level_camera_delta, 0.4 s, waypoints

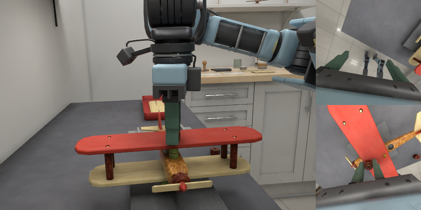R 22 146 407, -1 100 0, 17 0 99, 25. L 219 86 177, 0 100 0, -37 0 93, 110. Base. Camera 288, -1 22 97, 100 3 0

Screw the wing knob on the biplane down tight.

R500500500500607501475 L500500500 B500500500
